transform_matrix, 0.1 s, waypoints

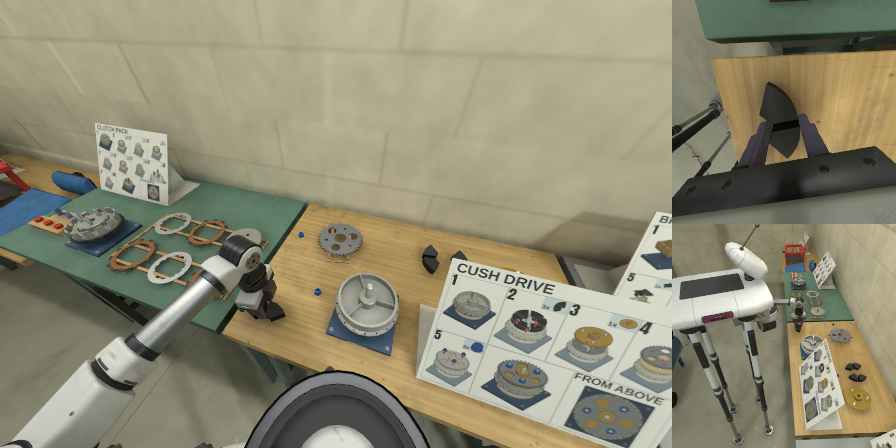R 549 201 884, 0 0 -100, 99 -12 0, 40. Base. Camera 253 1 1468, 73 1 -68, 1 -100 0
matrix: 0.118 0.993 0.000 0.549 0.993 -0.118 0.001 0.201 0.001 0.000 -1.000 0.884; gripper: 0.040
base: 0.000 0.000 0.000

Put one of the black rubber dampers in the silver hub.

matrix: 0.119 0.993 -0.001 0.550 0.993 -0.119 -0.007 0.185 -0.007 0.000 -1.000 0.907; gripper: 0.026
